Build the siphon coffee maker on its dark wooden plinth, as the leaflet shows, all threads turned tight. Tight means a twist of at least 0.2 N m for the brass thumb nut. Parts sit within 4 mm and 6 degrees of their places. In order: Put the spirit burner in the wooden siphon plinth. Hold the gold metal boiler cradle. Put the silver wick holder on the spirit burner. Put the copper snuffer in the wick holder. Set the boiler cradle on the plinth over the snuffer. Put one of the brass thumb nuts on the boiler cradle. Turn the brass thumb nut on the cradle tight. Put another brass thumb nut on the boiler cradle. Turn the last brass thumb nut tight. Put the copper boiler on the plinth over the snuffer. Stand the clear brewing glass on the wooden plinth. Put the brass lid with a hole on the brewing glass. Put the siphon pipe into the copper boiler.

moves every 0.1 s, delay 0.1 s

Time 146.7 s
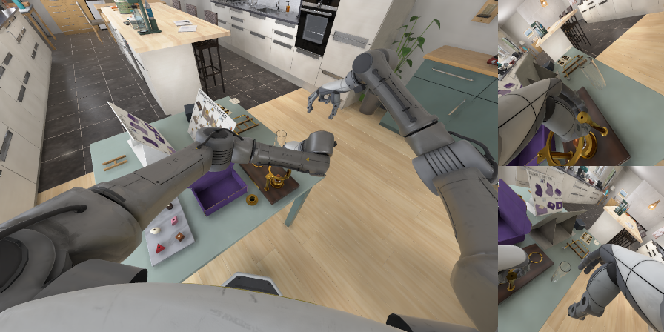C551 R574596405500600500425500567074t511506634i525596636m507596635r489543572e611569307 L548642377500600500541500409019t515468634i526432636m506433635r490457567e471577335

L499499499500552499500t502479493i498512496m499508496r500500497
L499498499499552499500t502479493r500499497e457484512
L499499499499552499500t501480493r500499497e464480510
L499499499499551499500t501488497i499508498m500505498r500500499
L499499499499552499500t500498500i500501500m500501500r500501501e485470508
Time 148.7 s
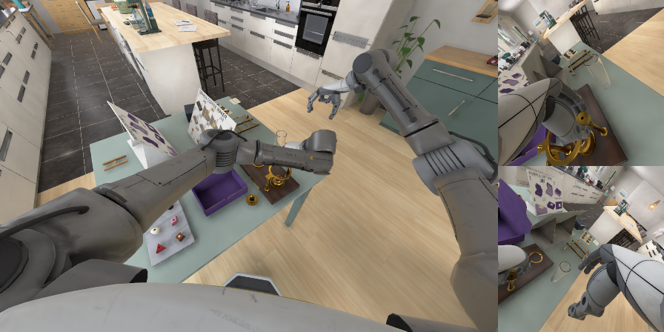C551 R574597405500600500425500567074t511506634i525596636m507596635r489543572e611569307 L548642377501600500564499423028t515471634i525427635m507427635r490456571e478579331

Lt500497500i500505500m500505500
Lt500501500i500505500m500506499
L498499498500508500500i500501500m499502499
L499499499500527500500t501492498i499503499m499504498
L499499499500543499500t501485496i499507497m499506497r499500497e458492521
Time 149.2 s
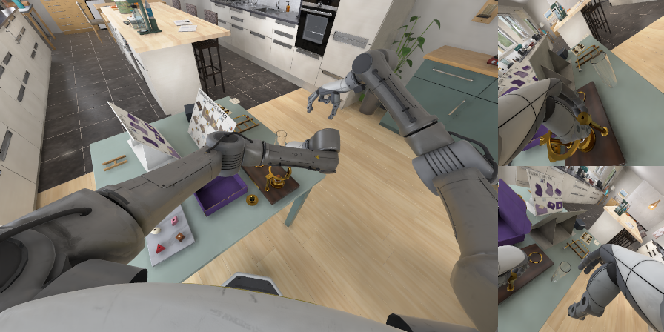C551 R574597405500600500425500567074t511506634i525596636m507596635r489543572e611569307 L548642376500600500566500425023t515471634i526432636m507432635r490456571e480579330

L498499499500550499500t501485496i499508497m500507497
L498499500500551499500t501485496i499509497m500507497r500500497e452485519
L499499500500552499500t501483495i498510497m500507497r500500497
L499498499499552499500t501482494m500507497r500500497e458483512
L499498499499552499500t501482494r500499497
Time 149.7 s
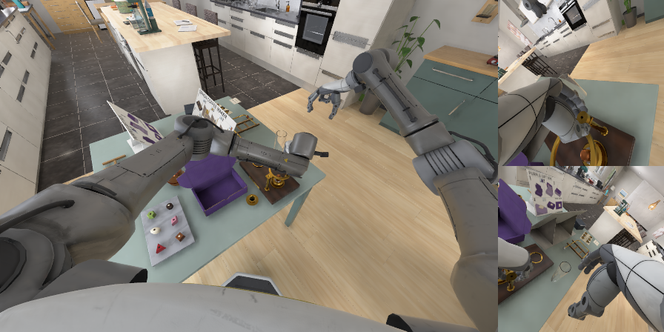C551 R574596405500600500425500567074t511506634i525596636m507596635r489543572e612569307 L548642376499600500486500401019t516468634i526432635m506434634r489456567e457573340

L499499499499552499500t500490497i499507498m500504498r500500499e472478508
L501499498499552499500t500499500i500502499m500499500r500500501e486468508
L502498497499544499500t500502501i500502500m500497501r500501502
L501498497500525498500
L499499497500500498500t500502500i500501499m500499500r500500501
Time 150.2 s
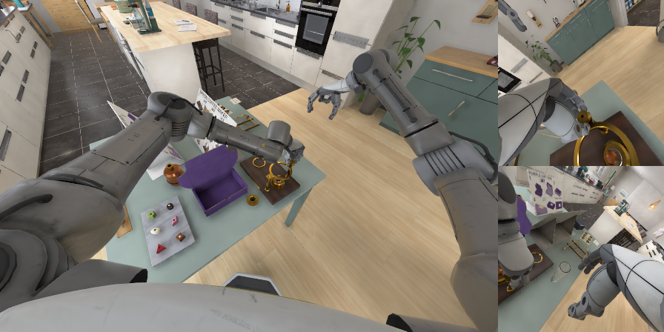C551 R574597405500600500425500567074t511506634i525596636m507596635r489543572e612569307 L548642376499600500413499450021t516468634i525429636m506433634r489456566e446559344

L497499498500474499500i500499499m500499499e498524496
L497499499500456500500t499504499i500496499m500496499
L498499500500449500500t499505500i500493500m501494500r500500502
L499499500500448500500i500494500m501493500r500500503e530525491
L500499500501447500500i500497501m501496501r500500504
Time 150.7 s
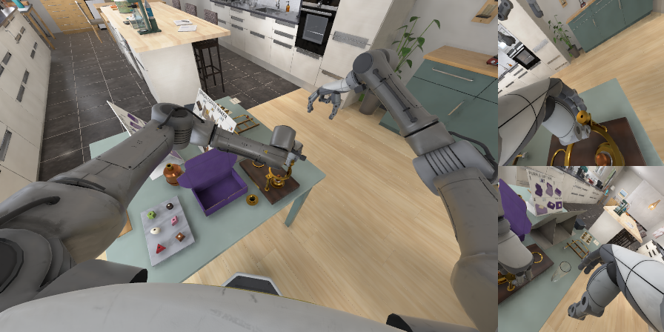C551 R574596405500600500425500567074t511506634i525596636m507596635r489543572e612569307 L548642376500600499444499417030t515472633i525426635m506427634r489456567e447569342

L500498499502447501500e546517487
L499499498501448501500t500501500i500501500
L498498499501456501500
L498499498501474502500
hold
